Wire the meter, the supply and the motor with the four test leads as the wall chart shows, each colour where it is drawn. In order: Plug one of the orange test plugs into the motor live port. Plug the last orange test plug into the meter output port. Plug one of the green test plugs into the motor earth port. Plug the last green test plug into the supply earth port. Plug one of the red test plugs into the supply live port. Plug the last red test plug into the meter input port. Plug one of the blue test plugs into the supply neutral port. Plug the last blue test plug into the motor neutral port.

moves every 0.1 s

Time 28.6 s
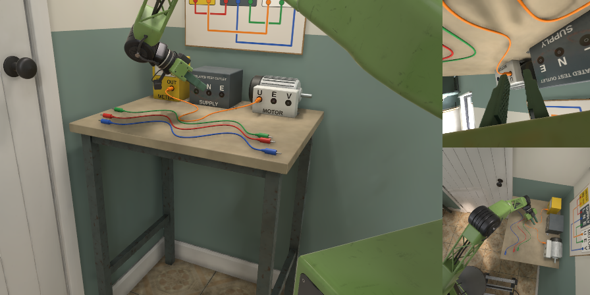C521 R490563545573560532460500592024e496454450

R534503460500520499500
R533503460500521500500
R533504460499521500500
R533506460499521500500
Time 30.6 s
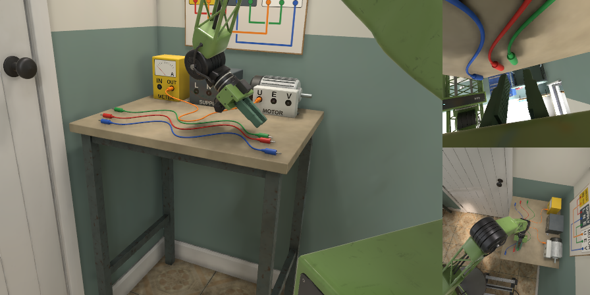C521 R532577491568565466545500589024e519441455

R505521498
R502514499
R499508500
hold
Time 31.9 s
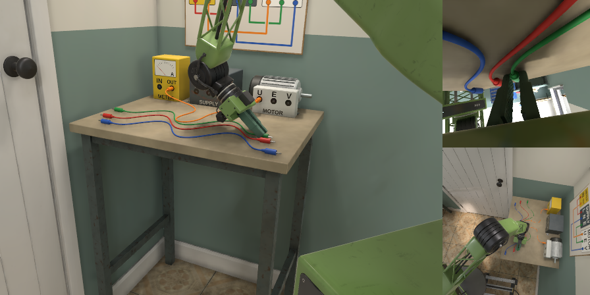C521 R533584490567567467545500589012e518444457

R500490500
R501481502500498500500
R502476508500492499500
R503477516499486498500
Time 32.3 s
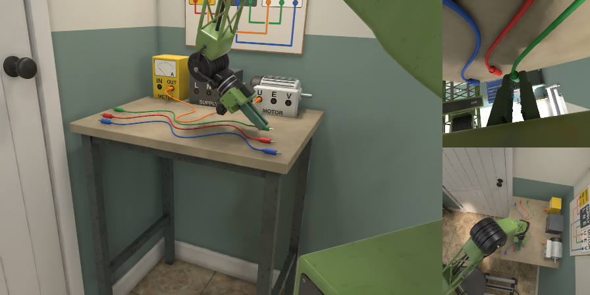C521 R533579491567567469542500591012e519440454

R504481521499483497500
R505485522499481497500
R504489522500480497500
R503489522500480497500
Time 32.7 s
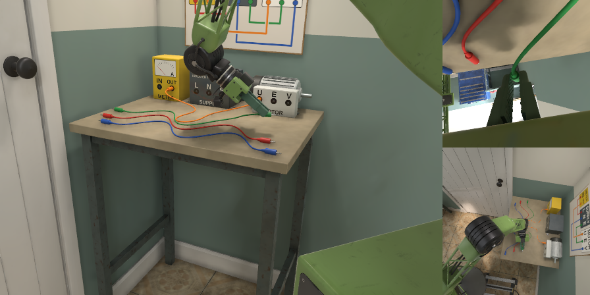C521 R536571501577563489514500599012e518436450

R503490523500480498500
R503492523501481498500
R503492522501481499500
R502493522500480499500
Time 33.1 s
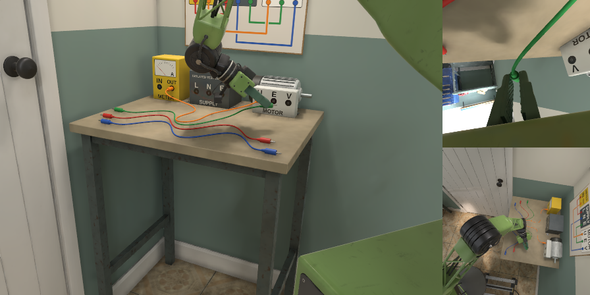C521 R537567510579561509489500599012e519432447

R503494522500480500500
R503495523500480500500
R502496522500481501500
R501497522500481501500
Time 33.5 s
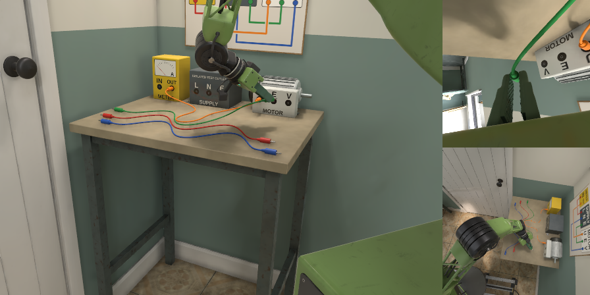C521 R539564521572561533457501590012e522428445

R501498522500480501500
R502499522500480501500
R502499521499481502500
R501499521499481502500
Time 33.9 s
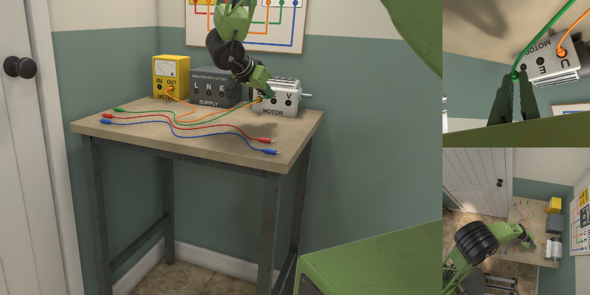C521 R540564530558563552433501574012e528424445

R501500521499480502500
R501502521498480502500
R501502520498482502500
R500502518498483502500
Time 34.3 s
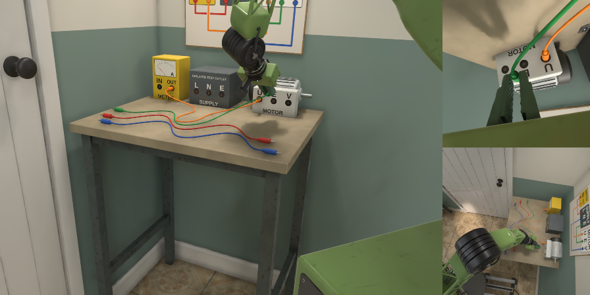C521 R540564539540565564415500553012e536422447

R500501513498487501500
R501501508499492501500
R500501504500496501500
hold
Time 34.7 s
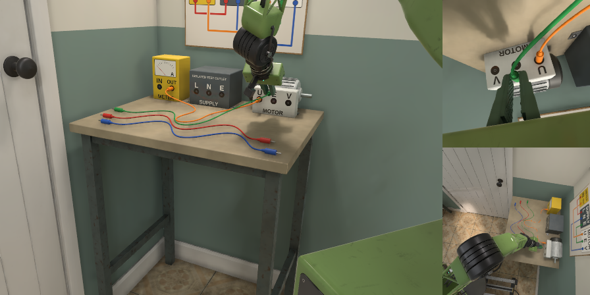C521 R540565543530567568408500540012e541421448

hold
hold
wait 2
R500508501
R501516502
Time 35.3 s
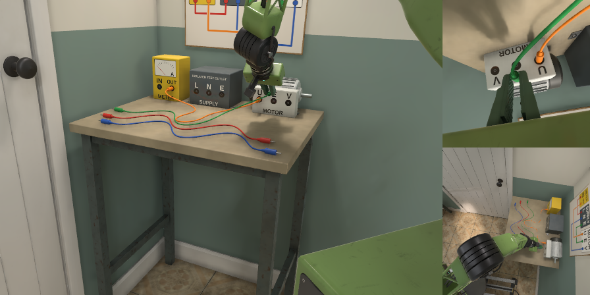C521 R541566543530567568408500540012e541422448

R502521505
R503519506501500500500
R503513507
R503504507
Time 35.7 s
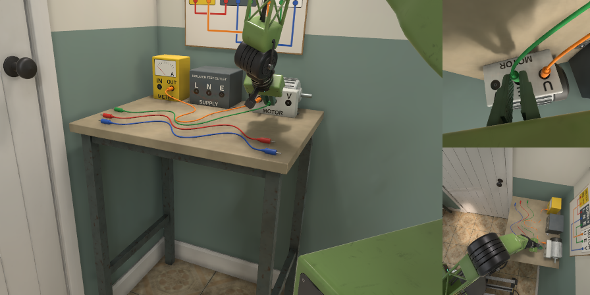C521 R542574546530566569408500540012e540428454

R503500507
R502500507
R502500507
R503499507
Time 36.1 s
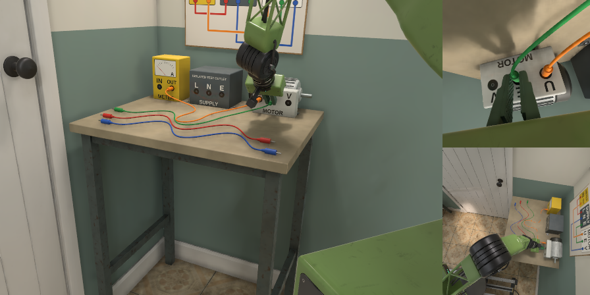C521 R543574549530567568408500540012e541429455

R503500509
R504500510
R504500510
R504500511
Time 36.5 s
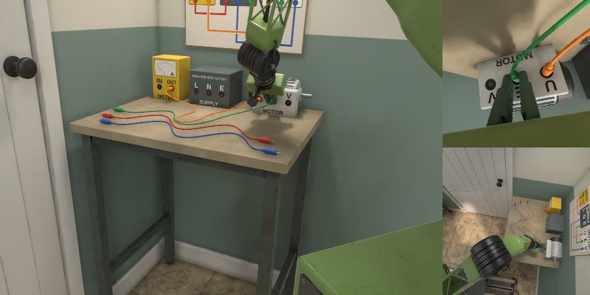C521 R544574551530567568408500540012e542430456

R503500508
hold
hold
R501499503
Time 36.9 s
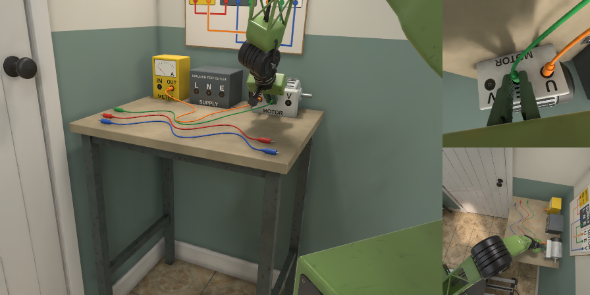C521 R544574551529568568408500540012e543430456

R499499499
hold
R500499499
hold
hold
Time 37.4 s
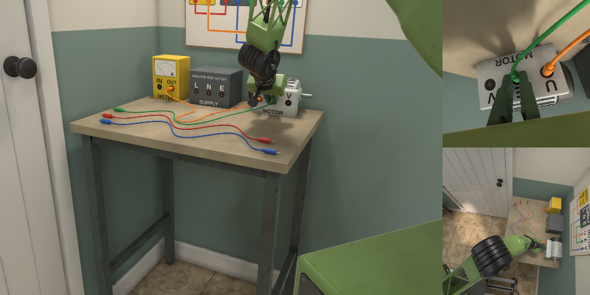C521 R544574551530567569408500540012e542430456

R500499499500500499512
hold
hold
hold
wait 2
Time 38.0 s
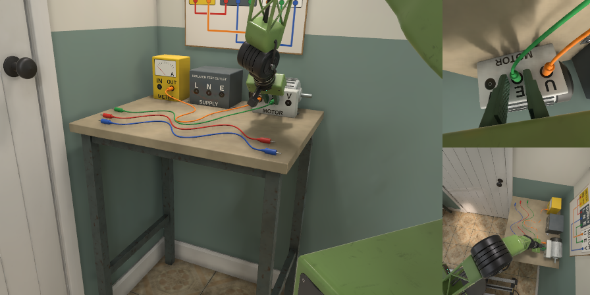C521 R544574551530566569408500540024e542430456

R499492498
R496484495500499500500
R482480494501494500500
R466483496502489500500
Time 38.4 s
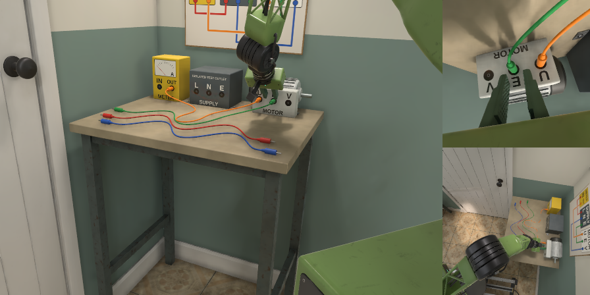C521 R541568549527566570407500536024e541425452

R455487498502485499500
R451492500503483499500
R448496501503482500500
R447497501502482500500
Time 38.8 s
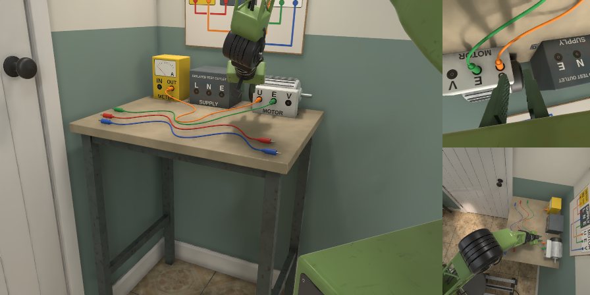C521 R523564550513563576401501516024e535424448

R448497500502481501500
R448499500502481501500
R448500500502481501500
R447500500502481501500
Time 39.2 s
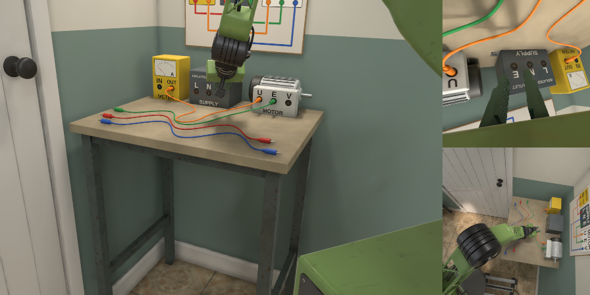C521 R497563551489561579401500486024e529426447

R447501499501481501500
R448502499501481501500
R448503499501481501500
R447504499500481500500
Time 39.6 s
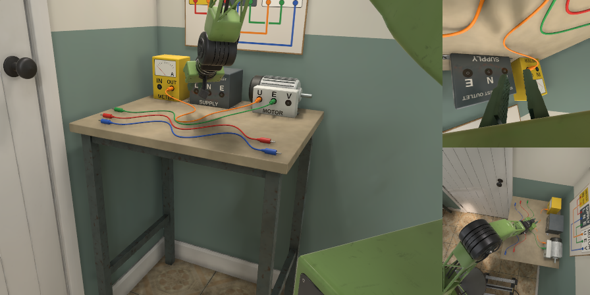C521 R477564551470559575407500462024e523430448

R447505498500481500500
R449505498500481501500
R451506498500482501500
R454507499499483500500
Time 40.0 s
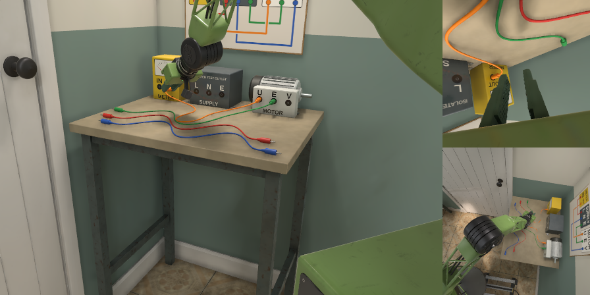C521 R452566551449559562423500436024e518436450

R455507498499484500500
R457508498499484500500
R457508498499484500500
R458508498499484500500
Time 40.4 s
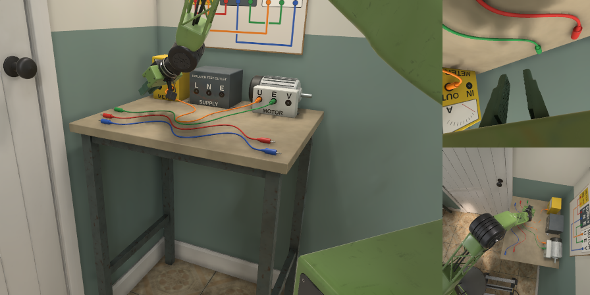C521 R433569551436561547440500420024e512445454

R461508498500486499500
R471507499500489499500
R482503499500493500500
R493501500
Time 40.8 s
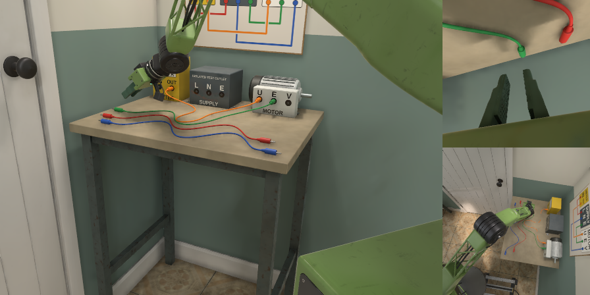C521 R420572551430562536454500411024e507453456

hold
hold
hold
hold
R493506499499499498500
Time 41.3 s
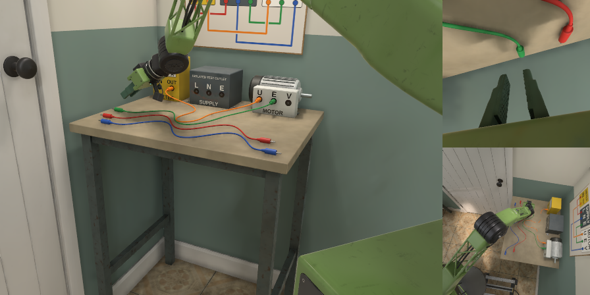C521 R419572551430561536455500411024e507453456

R486513499498499497500
R482522498498499496500
R483524498498500496500
R489522498499500497500
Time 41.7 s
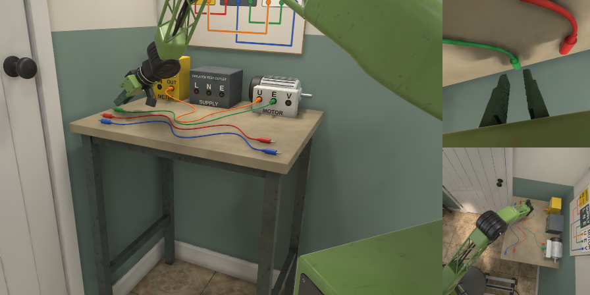C521 R413580550433566533456500410024e501460457

R497516499
R501508500
hold
hold
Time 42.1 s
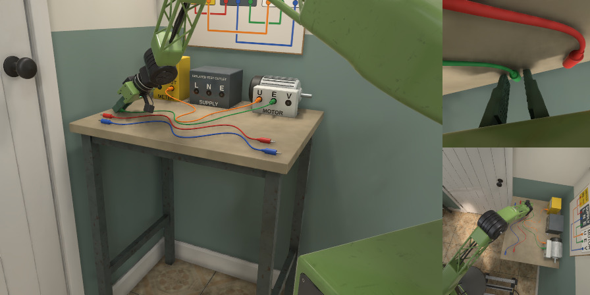C521 R412584550433567533456500410024e500463458

R500501501500500500476
hold
hold
hold
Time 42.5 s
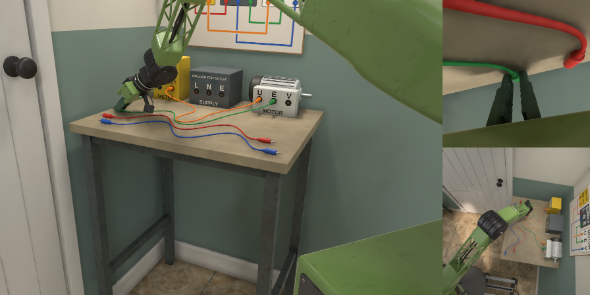C521 R412584550433567533456500410013e500463458

hold
hold
hold
hold
R500491500
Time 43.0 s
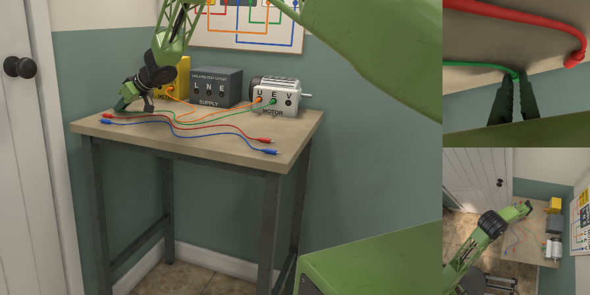C521 R412584550433567533456500410012e500463458

R502482500500501500500
R512476502500506501500
R522478505501512502500
R526482507502514502500
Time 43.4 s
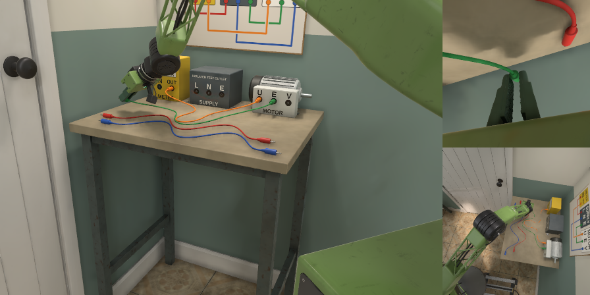C521 R418574551436565541446500416012e503455455

R524488506501513502500
R522492506501512502500
R523493506501512501500
R522493505501512500500
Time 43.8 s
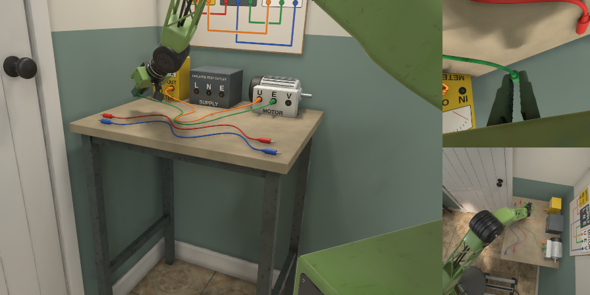C521 R429571554443563553431500427012e506448452

R522493505501512501500
R522494505501512501500
R523494505501512500500
R522494505501512500500
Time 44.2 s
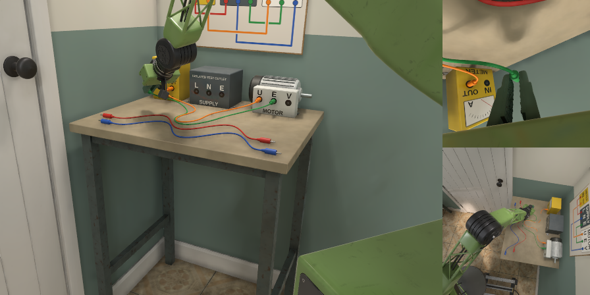C521 R438568555453562563420500441012e508443450

R523494505500513500500
R524496506500513500500
R526495505501513500500
R528495506501515500500
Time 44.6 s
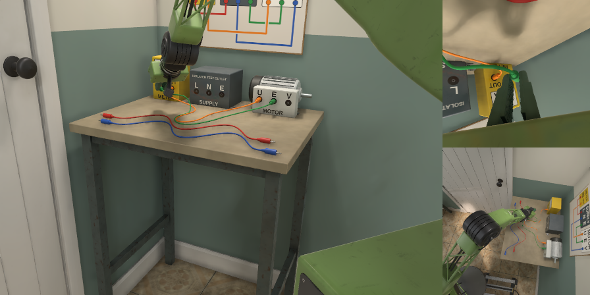C521 R449566557466561572410500457012e510439448

R529495506500516500500
R531497505499516500500
R533498506499517499500
R534498506499518499500
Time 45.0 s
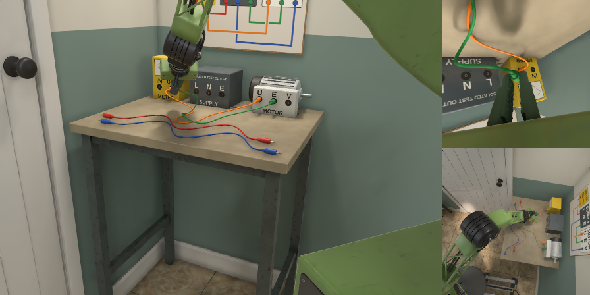C521 R463564559484562577402500480012e511437447

R535498506499519500500
R537498506499519500500
R537500506499519499500
R536500506498519499500
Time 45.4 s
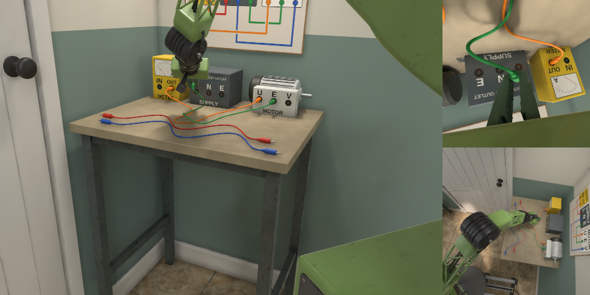C521 R479564561506563577400500508012e513436447

R536501506498519500500
R535501506498518500500
R533502505498517500500
R526502503498514501500
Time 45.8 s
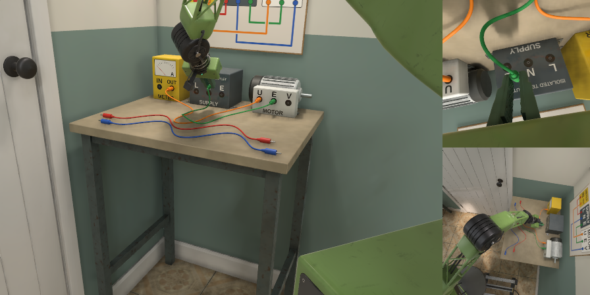C521 R492564562523566572405500530012e515437450

R518502502498510501500
R511501501499506500500
hold
hold
hold
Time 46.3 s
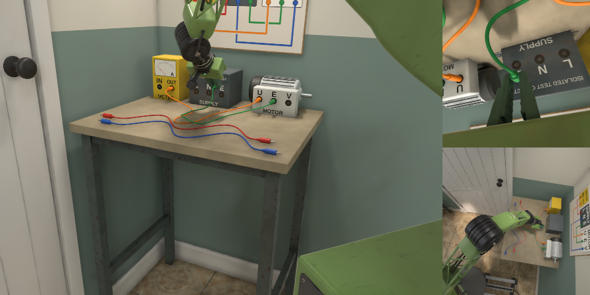C521 R497565562530567568408500540012e516438451

R500508501
R501516502
R502521505
R502519507
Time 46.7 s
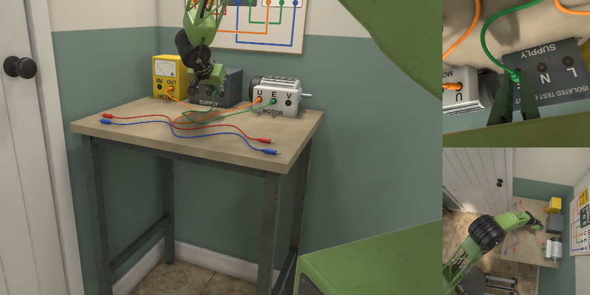C521 R498571564530567568408500540012e516441453

R503513508
R503505508
R503498507
R502499506
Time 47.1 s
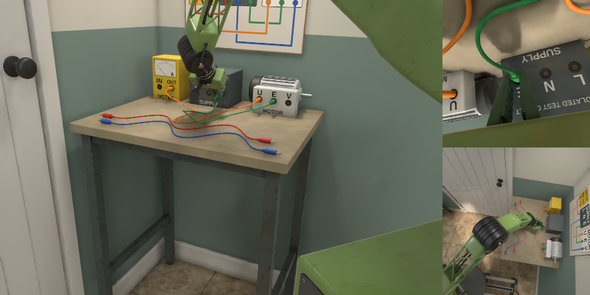C521 R499574567529567568408500540012e516445456

R502501507
R503500508
R503500509
R503500510
